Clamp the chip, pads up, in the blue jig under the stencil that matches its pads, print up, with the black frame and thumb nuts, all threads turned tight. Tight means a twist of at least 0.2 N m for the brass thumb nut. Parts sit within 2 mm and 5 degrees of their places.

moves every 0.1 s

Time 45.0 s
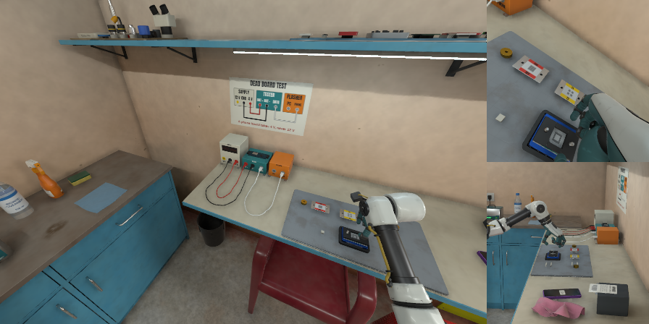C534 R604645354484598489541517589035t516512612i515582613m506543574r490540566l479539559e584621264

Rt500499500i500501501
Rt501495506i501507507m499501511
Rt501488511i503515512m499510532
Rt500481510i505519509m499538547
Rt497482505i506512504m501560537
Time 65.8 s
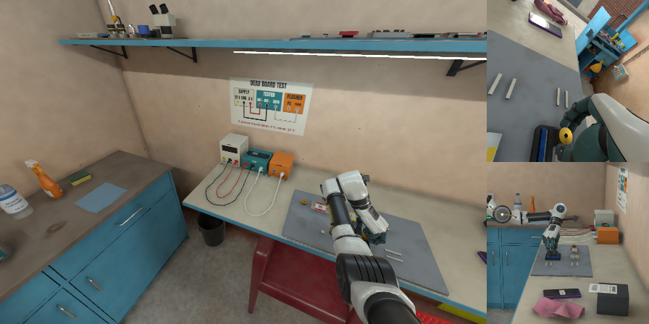C535 R611649351500600500573500432024t515528624i524566625m506567625r490543556l478542551e562607294

R498499498500452500500
R498499498500447500500i500502500r500499502l500499501
R499499498500445500500t500499500r500498506l501498505
R499499498500444500500m500501500r500499505l500499504
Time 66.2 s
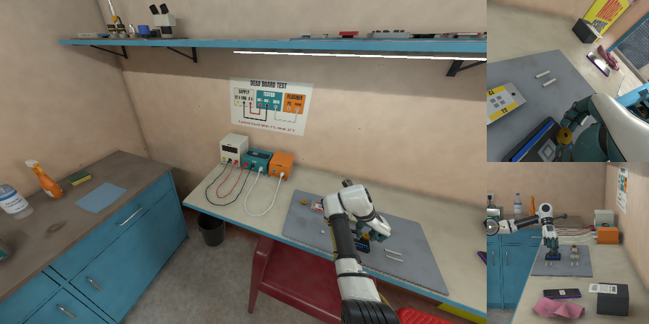C535 R610650351500600499600500501026t514526624i524568625m506568625r490541558l478541552e563623276

R500498499501444500500r500499503l501499506
R500498499501444500500r500500502
R499498499500444500500r500500502l501499504
R499498499500444500500r500500502l500500502
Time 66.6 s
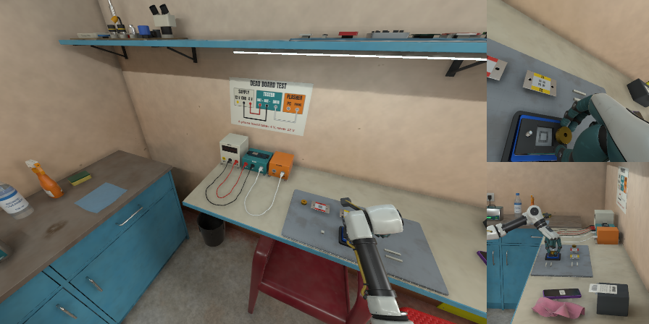C534 R611650351501600499567500574027t514526624i524568625m506569625r490541562l479539558e577627258

R499498499501446501500r500500502
R499498499500449502500r500500502
R500497499500452502500r500500502
R500498500500453501500
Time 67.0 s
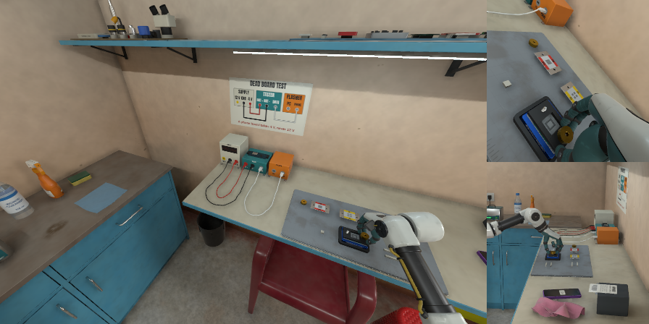C534 R610650350501600499497501600027t514526624i524568625m506569625r490541565l478539559e595618250

R500498500500454501500
R500497500500454502500
R501497500500453502500
R501497501500452501500
